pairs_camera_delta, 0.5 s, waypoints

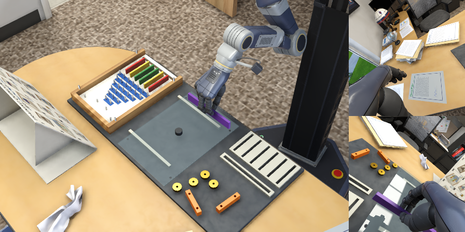R 116 -22 1421, 2 68 74, -74 51 -44, 3, tips 15 38 124, 24 56 125, 6 56 125, -10 42 56, -22 42 51. L 529 10 989, 4 65 76, 58 -64 51, 96, tips 15 12 123, 21 -106 124, 4 -106 125, -13 -107 122, -28 -104 102. Base. Camera 1189, -4 -65 -76

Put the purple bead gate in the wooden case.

R: position x=-103 y=-126 z=+115 rotation rx=+0.4 ry=-0.3 rz=+0.3 grip=-3 thumb thumb_x=+2 thumb_y=+15 thumb_z=-5 index index_x=-2 index_y=-7 index_z=-3 middle middle_x=+0 middle_y=-8 middle_z=-4 ring ring_x=+0 ring_y=+0 ring_z=+0 little little_x=+1 little_y=-1 little_z=+1 | L: position x=-1 y=+0 z=+0 rotation rx=+0.0 ry=+0.1 rz=+0.0 | base forward=+0 left=+0 turn_left=+0.0
